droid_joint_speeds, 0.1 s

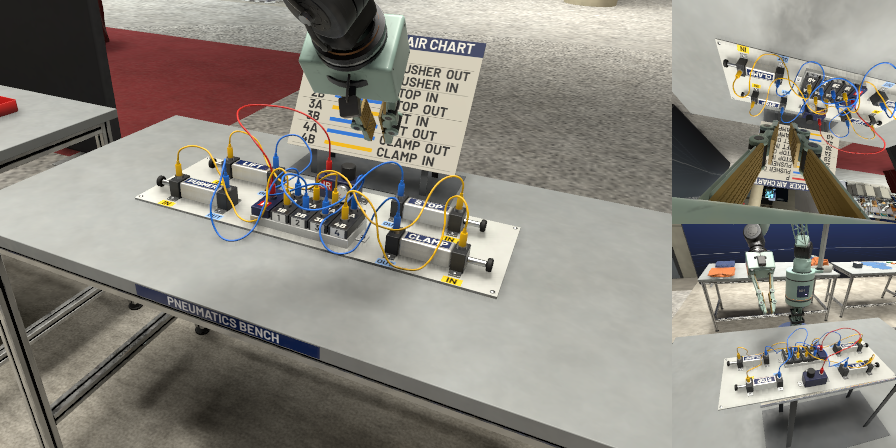R joints 35 41 96 80 28 -109, 931 -449 269, 71 6 -70, -9 100 0, 21. Torso joints 167. Camera 128 -725 567, 80 34 -49, 41 -91 3

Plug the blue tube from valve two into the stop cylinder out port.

done
